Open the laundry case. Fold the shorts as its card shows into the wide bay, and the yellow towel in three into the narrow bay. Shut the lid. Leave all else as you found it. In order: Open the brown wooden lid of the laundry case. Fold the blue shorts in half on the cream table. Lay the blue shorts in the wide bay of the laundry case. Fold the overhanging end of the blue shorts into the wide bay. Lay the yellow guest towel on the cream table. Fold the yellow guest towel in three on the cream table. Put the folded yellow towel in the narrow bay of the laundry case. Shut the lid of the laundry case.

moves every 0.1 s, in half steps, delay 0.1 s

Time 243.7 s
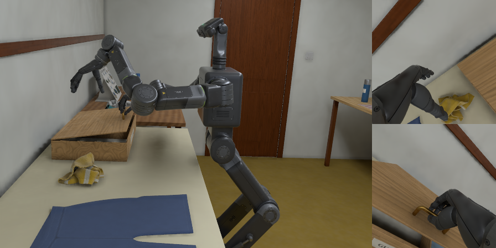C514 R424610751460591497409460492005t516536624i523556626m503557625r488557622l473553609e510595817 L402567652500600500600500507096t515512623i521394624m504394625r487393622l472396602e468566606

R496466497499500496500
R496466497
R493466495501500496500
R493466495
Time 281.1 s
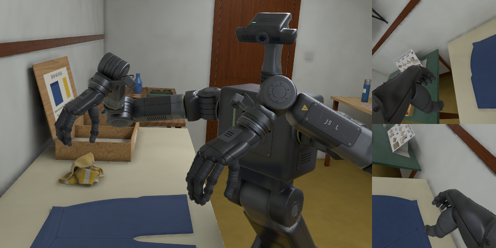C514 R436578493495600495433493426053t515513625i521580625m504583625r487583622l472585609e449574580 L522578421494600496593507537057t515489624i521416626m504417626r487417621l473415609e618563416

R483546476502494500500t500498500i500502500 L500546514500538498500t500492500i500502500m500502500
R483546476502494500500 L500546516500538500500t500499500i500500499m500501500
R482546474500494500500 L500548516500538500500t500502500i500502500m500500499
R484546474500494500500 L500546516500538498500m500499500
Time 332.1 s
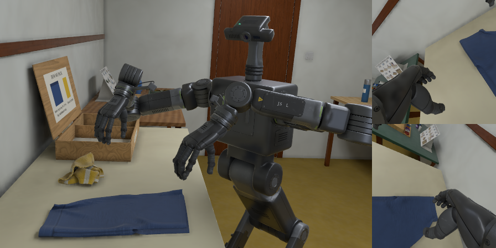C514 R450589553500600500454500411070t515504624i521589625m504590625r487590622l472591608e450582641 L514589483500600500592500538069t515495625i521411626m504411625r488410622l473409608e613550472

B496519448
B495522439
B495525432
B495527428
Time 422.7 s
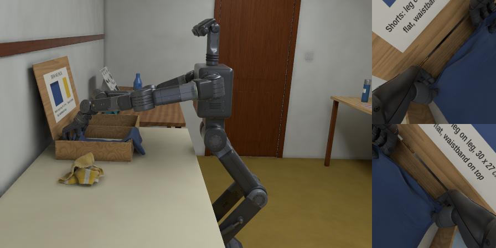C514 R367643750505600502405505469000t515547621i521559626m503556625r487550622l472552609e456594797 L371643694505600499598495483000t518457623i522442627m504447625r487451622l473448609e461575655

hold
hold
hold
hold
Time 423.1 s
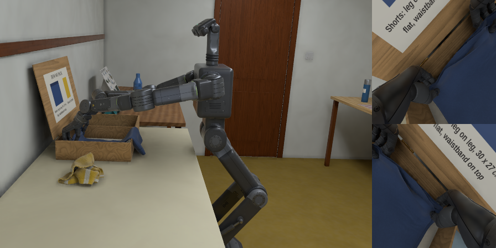C514 R367643750505600502405505469000t515547621i521559626m503556625r487550622l472552609e456594797 L371644695505600499598495483000t518457623i522442627m504447625r487451622l473448609e461575655

hold
hold
hold
hold
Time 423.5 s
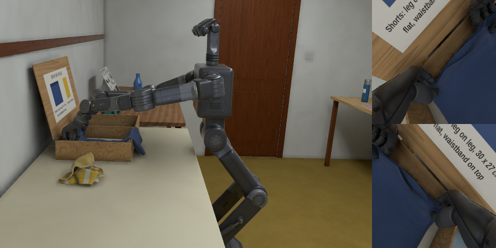C514 R367643750505600502405505469000t515547621i521559626m503556625r487550622l472552609e456594797 L371644695505600499598495483000t518457623i522442627m504447625r487451622l473448609e461575655

hold
hold
hold
hold
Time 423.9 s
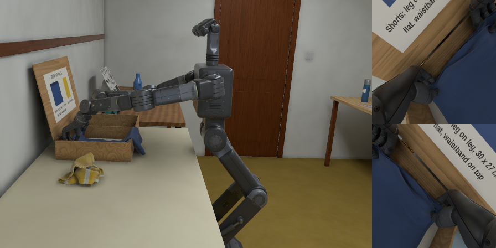C514 R367643750505600502405505469000t515547621i521559626m503556625r487550622l472552609e456594797 L371644695505600499598495483000t518457623i522442627m504447625r487451622l473448609e461575655

R500504500 L502504500
R500512500500500498500 L500510500500500498500
R498516500 L498514500
R498514500 L498514500500500498500
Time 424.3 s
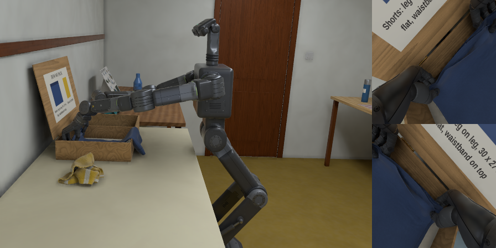C514 R367646750506600502405506469000t515547621i521559626m503556625r487550622l472552609e456594795 L371646694506600499598494483000t518457623i522442627m504447625r487451622l473448609e461577657

R498514500500500498500 L500514500
R500512500 L500512500
R500506502t504525486i499477490m501490496 L500508500
R500502502502500500500t504524487i499478491m501491496
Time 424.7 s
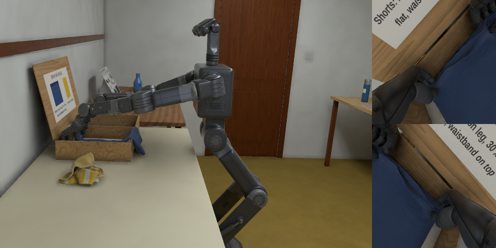C514 R366648750506600501405506469000t515547621i520559626m503556625r487550622l472552609e456594793 L370649694506600499598493483000t518457623i522442627m504447625r487451622l473448609e461579660

Rt505528484i500476490m501490496
Rt506532481i501473488m502489495
R502498502t506532480
Ri500472487r500499500
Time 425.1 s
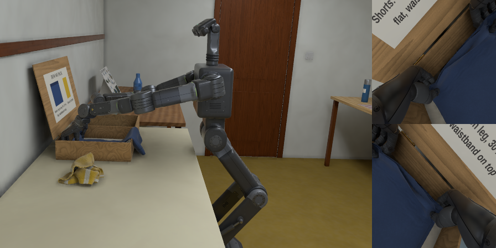C514 R366649750506600502405507469000t517547622i522559627m504555625r487550622l472552609e456594793 L370649694506600499598493483000t518457623i522442627m504447625r487451622l473448609e461579660

Rt504529482i497474488l500499500
Rt502523488i497478491m500491496 L504494499
Rt501515493i498482494m500494497
Rt501512495i499484494
hold
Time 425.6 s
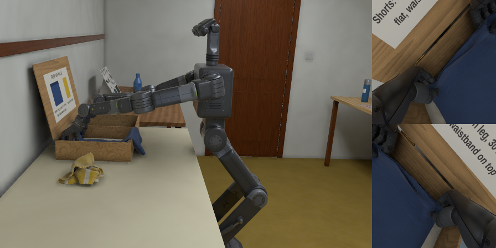C514 R366649750507600502405507469000t516546622i521560627m503555625r487549622l472551609e456594793 L370648694506600499598493483000t518457623i522442627m504447625r487451622l473448609e461579659

Rt501514494
Rt500515493i498483494
Rt501516493
Rm501494497 L502498500500500498500
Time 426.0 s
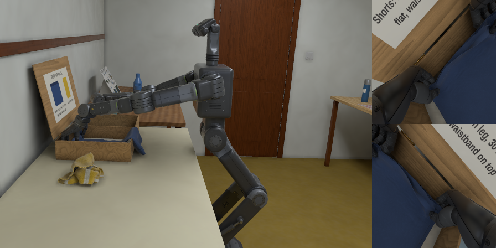C514 R366649750507600502405507469000t517546622i523559627m504555625r487549622l472551609e456594793 L370648694506600499598493483000t518457623i522442627m504447625r487451622l473448609e461579659

Rt500510495i497488495m500498498r500504500l499504501 Lt499490496i499510496m501500499r500497500l499497501
R502496500t498494500i498500498m500507500r500511500l499512501 Lt498505500i499498498m500491500r500492500l498489501
Rt498480502i498510499m500515501r500523501l500516500 L502496500t497518502i499489499m500483501r500481500l499482500
R500496500t498476503i499512499m500514501r500517500l501514500 Lt497521502i499487499m500484501r500484500l500483499
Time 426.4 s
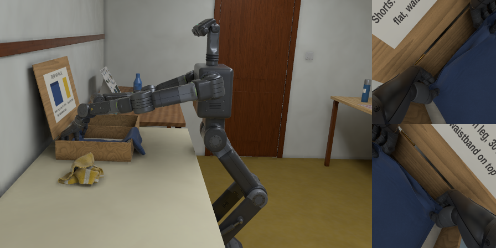C514 R366649750507600502405507469000t516544622i521560626m504556624r487556622l471559610e456594793 L370649694507600499598492483002t517459623i522441625m504442624r487445622l471442610e461579660

Rt499480502i500512500m500513500r500514500l501509499 Lt498518501i500488500m500486501r501490499l501489499
R496492497t500491501i500505500m500512500r500510499l501508499 L498496500t500508500i500495500m500490500r500493500l501494500
Rt500498500m500511500r500509499 Lt500502500m500492500
R496490497r500507499
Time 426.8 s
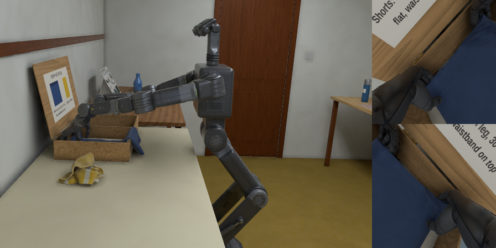C514 R366649751507600502405507470035t515521625i521572626m504570625r488570621l472572609e456594793 L370648694507600499598492483036t515478624i521428625m504428625r488430622l472427609e461579661

Rm500507500r500506500l500501500 L500496500r500499500
Rr500504500 Lm500499500
R497490496m500503500 Lm500504500
Rr500501500 L502498502m500505500
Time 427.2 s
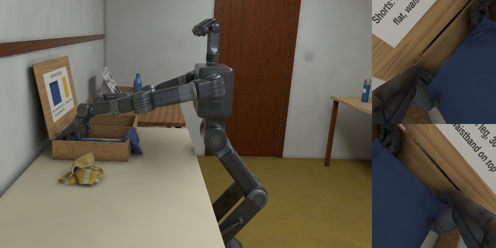C514 R366649750507600502405508470037t515522624i521572626m504575625r488575621l473574609e456593792 L370648694507600499598493483037t515478625i521428625m504424625r487428622l473426610e460579661

Rm500501500r500500501
Rm501500500r500499500
Rm500499500r500498500
Rm500499500r500497500
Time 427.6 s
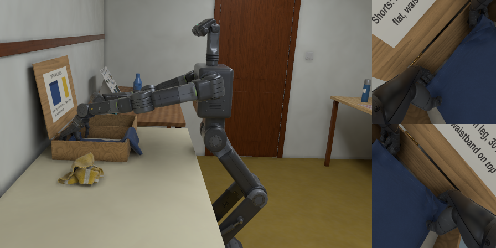C514 R365649750507600502405507469036t515522624i521572626m504575625r488575621l473574609e455593792 L369648694507600499598492483035t515478625i521428625m504428625r487428622l473426610e460579661

R502494500500498500500m500498501
Rr500498500 L502496500
Rm500498500
hold
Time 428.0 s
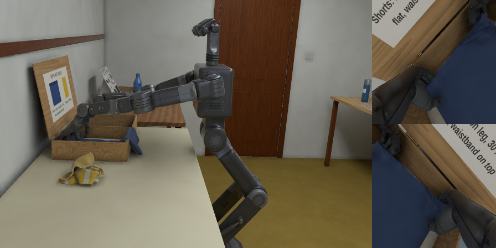C514 R365648750507600502405507468035t515522624i521572626m504573626r488572621l473574609e455593792 L369648694507600499598492483035t515478625i521428625m504428625r487428622l473426610e460579661

hold
Rm500499500
R504498501 L504498501
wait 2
R504496501 L504496499
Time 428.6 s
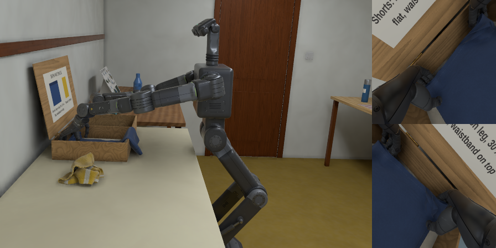C514 R365648750507600502405507468034t515522624i521572626m504571625r488572621l473574609e455593792 L369648695507600499598492483035t515478625i521428625m504428625r487428622l473426610e460579661

hold
hold
hold
R500470500498500502500 L502470500e499480494
R500442500499500504500 L502442500501500504500e495464480
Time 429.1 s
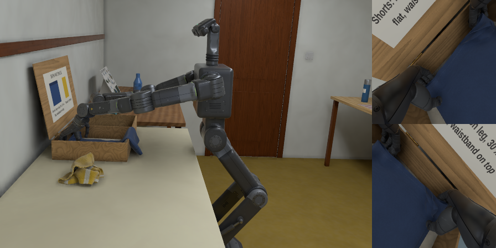C514 R366648750507600502405507468034t515522624i521572626m504571625r488572621l473574609e455593793 L369648695508600499598492483035t515478625i521428625m504428625r487428622l473426610e460577661

R502426502499502504500 L502426500
R506428501499502504500 L508428499501500504500
R512430500499500504500e494480527 L512430500501500504500
R516432502499500504500 L516432500501502506500
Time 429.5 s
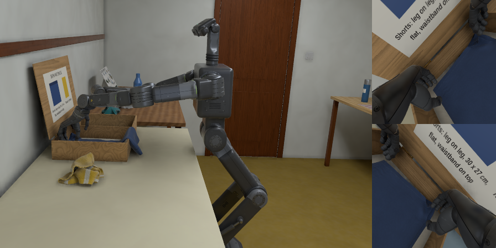C514 R366634750503600501405504469034t515522624i521572626m504571625r488572621l473574609e454589799 L370634694505600499598495483035t515478625i521428625m504428625r487428622l473426610e461569654

R518432502499500504500 L520432501
R523434503499500504500 L522432501501500504500
R527436504 L526436500501500504500e510462470
R535442507498498502500 L534442497501500504500
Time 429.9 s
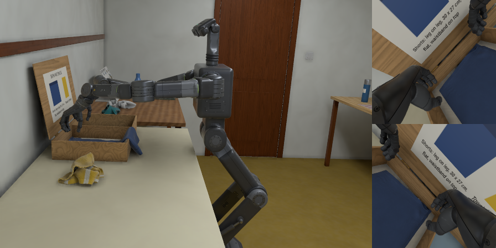C514 R369620751500600500405500469034t515522624i521572626m504571625r488572621l473574609e455587805 L373620695501600499598499483035t515478625i521428625m504428625r487428622l473426610e463561646

R544450512498498502500 L546450494503500504500
R553458517498498502500 L555458491
R557460519498498502500 L559460490500502502500
R559462516498498502500 L559462492500502502500
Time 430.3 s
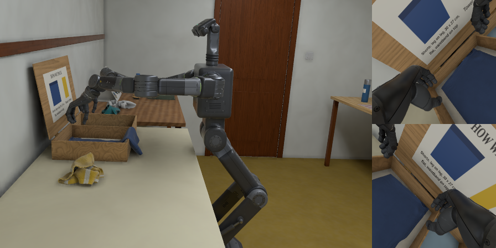C514 R378611753498600499405498468034t515522624i521572626m504571625r488572621l473574609e457587814 L382611693498600500598502482035t515478625i521428625m504428625r487428622l473426610e468556636

R557462517 L559460490500502502500
R557462519500500502500 L559460490500502502500e531474460
R557462519500498502500 L557460490500502502500
R559462518498498502500 L559460492500502502500
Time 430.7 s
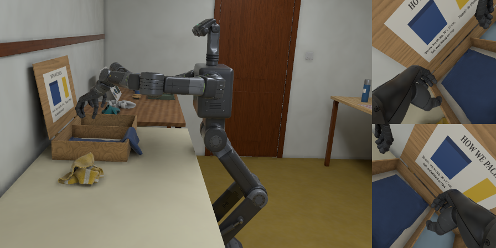C514 R390603757496600499406496468034t515522624i521572626m504571625r488572621l473574609e461587823 L394603691496600500598504481035t515478625i521428625m504428625r487428622l473426610e475551627

R557464517498498502500 L559464490500502502500
R557460517 L559460490500502502500
R557460519500498502500 L559460490500502502500
R553464517e512486531 L555464492500502502500
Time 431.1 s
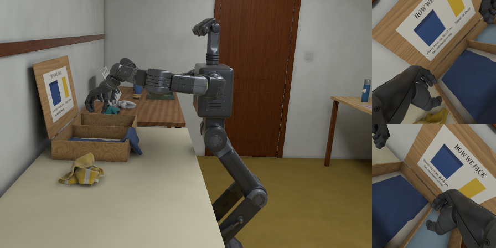C514 R401595761494600498406493466034t515522624i521572626m504571625r488572621l473574609e464586830 L406595689494600501598506480035t515478625i521428625m504428625r487428622l473426610e482549620

R534476512e507488521 L536476495
R515488504500500500500
hold
hold
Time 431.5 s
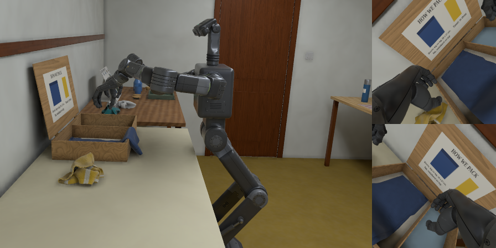C514 R407591762493600498406492466034t515522624i521572626m504571625r488572621l473574609e465585832 L412591688493600501598507479035t515478625i521428625m504428625r487428622l473426610e485548618

hold
hold
hold
B492501500
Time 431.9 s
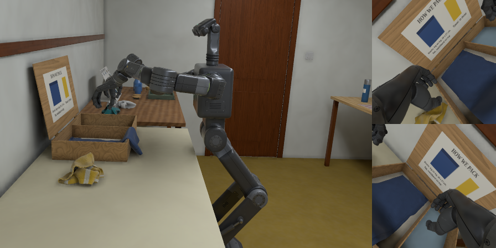C514 R407592762493600498406493466034t515522624i521572626m504571625r488572621l473574609e465585832 L412591688493600501598507479035t515478625i521428625m504428625r487428622l473426610e485548618

L502498500 B478502500
B463504500
B452505500
B444506500
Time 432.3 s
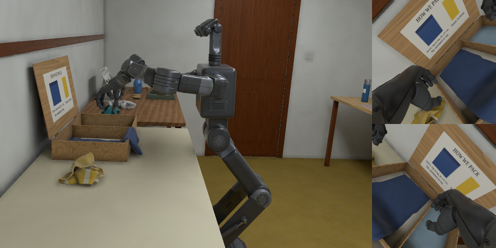C514 R417592762494600498406493466034t515522624i521572626m504571625r488572621l473574609e479585832 L422592688494600501598506479035t515478625i521428625m504428625r487428622l473426610e499548617

B440507501
B443507501
B449506500
B460504500
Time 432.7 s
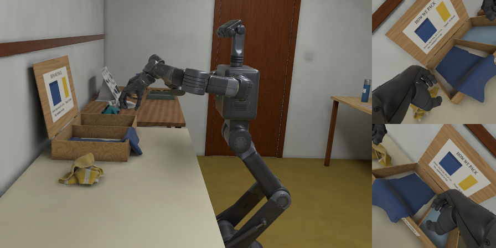C514 R443591761493600498406492466034t515522624i521572626m504571625r488572621l473574609e503585830 L449591687493600501598507479035t515478625i521428625m504428625r487428622l473426610e523548616

B474503500
B488501500
hold
hold
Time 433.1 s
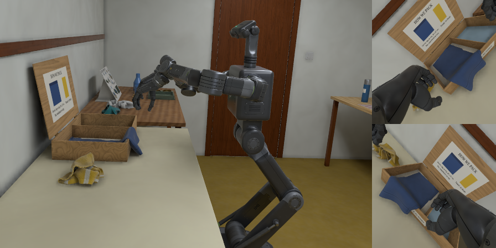C514 R453591760493600498406492466034t515522624i521572626m504571625r488572621l473574609e511585830 L459591686493600501598507479035t515478625i521428625m504428625r487428622l473426610e530548616

hold
hold
hold
hold
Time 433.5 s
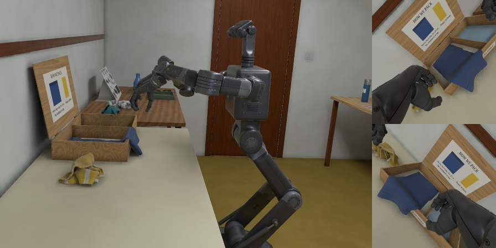C514 R452592761493600498406493466034t515522624i521572626m504571625r488572621l473574609e510585830 L457592687493600501598507479035t515478625i521428625m504428625r487428622l473426610e530548616

hold
hold
hold
hold
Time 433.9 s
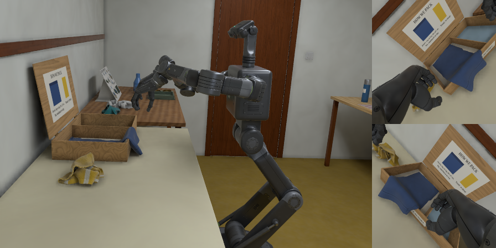C514 R452592761493600498406493466034t515522624i521572626m504571625r488572621l473574609e510585830 L457591686493600501598507479035t515478625i521428625m504428625r487428622l473426610e530548616

R513520490496500515500t500495500i500505500m500505500r500505500l500505500 L511520509502498516500t500505500i500495500m500495500r500495500l500495500
R522542481490502528500t500490500i500510500m500511500r500511500l500509500 L518542516506498529500t500510500i500490500m500489500r500489500l500491500
R529556474488502534500t500485500i500515500m500515500r500515500l500515500 L525558523507498535500t500515500i500485500m500485500r500486500l500485499
R527554474489502536500t500482500i500517500m500517500r500517500l500513499 L523556523507498535500t500518500i500483500m500483500r500483500l500486498
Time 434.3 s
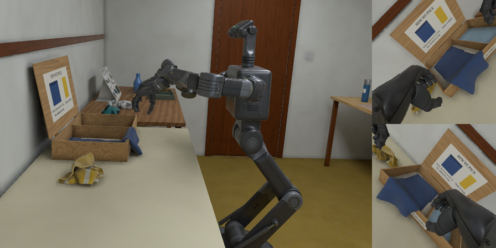C514 R454597758481598493408480467048t515516624i521579626m504579625r488579621l472581609e516592834 L459597689480598503596520481048t515484625i521421625m504421625r487421622l473419610e532554613

R525558472489502536500t500484500i500515500m500515500r500515500l500511498 L523558523507500537500t500516500i500485500m500485500r500485500l500488497
R523556473486502534500l500507497 L521556521507500537500l500494498
R523556473486502534500 L519556522509498537500l500496498
R525556474489502536500 L519556522509498537500m500499500l500497499e503576510
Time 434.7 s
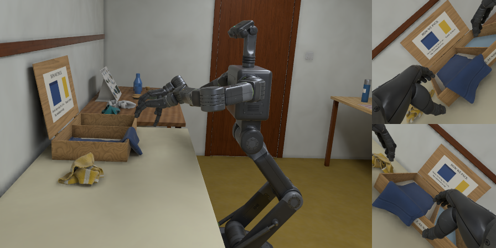C514 R458609752457589486415455471083t515498625i521596626m504596626r488596622l472595607e527606836 L462609694456589507588545483083t515502625i521404626m504404625r487404622l473405607e534569612

R525556474489500536500 L521556523507498537500
R523552475488500534500 L519550524507498535500l500499500
R516534484493502521500 L514534514505500524500
L505510505501500510500
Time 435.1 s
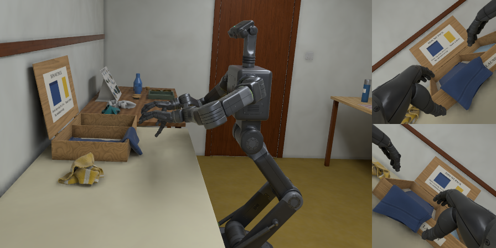C514 R462620746438575479428434476084t515497624i521596626m504596625r488597621l472597606e540619833 L465620698436576511575565488084t515503625i521404625m504404625r487403622l472403606e535583615

R498498500500500502500
hold
hold
hold
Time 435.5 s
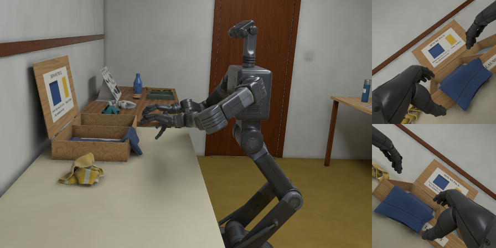C514 R462620746437574479429433477084t515497624i521596626m504596625r488597621l472597606e540619833 L465620698434574511573567488084t515503625i521404625m504404625r487403622l473403606e535584615

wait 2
L500498498
hold
L500500500
R500498500
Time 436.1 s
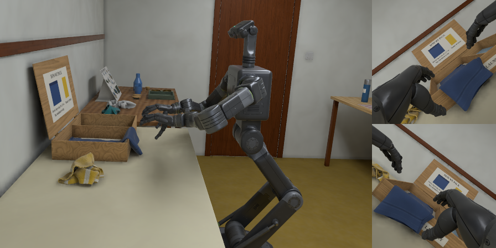C514 R462620746436574479429433477084t515497624i521596626m504596625r488597621l472597606e540619833 L465620698434574511573567488084t515503625i521404625m504404625r487403622l473403606e535584615

hold
hold
Rt505509500i500510498m500515499r499511498l499511494
Ri502518495m500518497r498518495l497511494
